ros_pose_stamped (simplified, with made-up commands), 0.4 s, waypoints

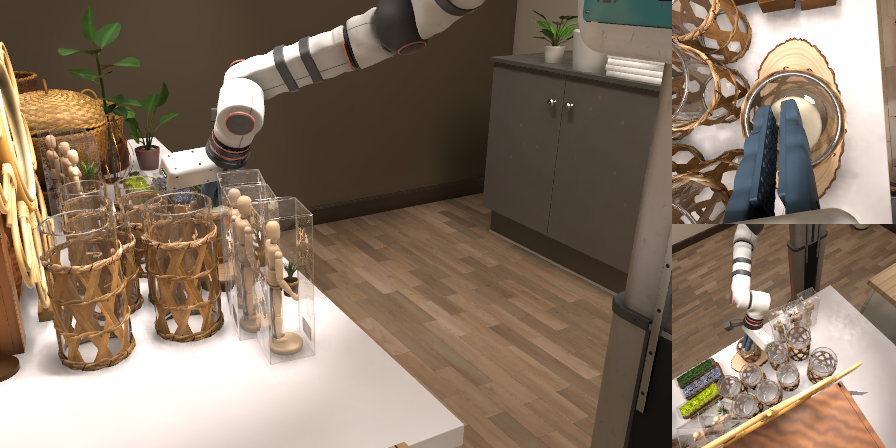R 322 -630 922, 9 -56 -82, -98 -17 0, 7. Camera 616 396 1290, -43 -83 -37, -89 46 -1
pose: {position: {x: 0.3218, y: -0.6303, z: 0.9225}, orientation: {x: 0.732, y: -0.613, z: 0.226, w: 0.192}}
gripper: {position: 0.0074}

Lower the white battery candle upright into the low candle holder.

pose: {position: {x: 0.3212, y: -0.6300, z: 0.9109}, orientation: {x: 0.732, y: -0.613, z: 0.227, w: 0.192}}
gripper: {position: 0.0002}
